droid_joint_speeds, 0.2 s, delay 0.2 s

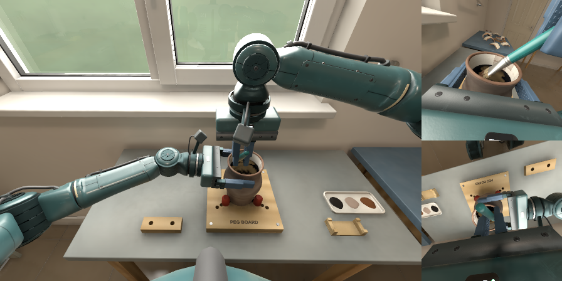R joints 95 27 -80 109 99 -101 -97, 389 -67 233, 0 -1 -100, 0 100 -1, 11. L joints 52 29 -73 95 135 -30 100, 435 -96 150, 0 -99 -12, -100 0 0, 93. Torso joints 320. Base. Head 0 40. Camera 114 0 518, 77 0 -64, 0 -100 0

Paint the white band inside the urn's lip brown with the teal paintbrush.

[-0.11, 0.31, 0.15, 0.21, 0.01, -0.10, -1.52, 1.00, 0.00, 0.00, 0.00, 0.00, 0.00, 0.00, 0.00, 0.25, 0.000, 0.000, 0.000, 0.00, 0.00, 0.00]
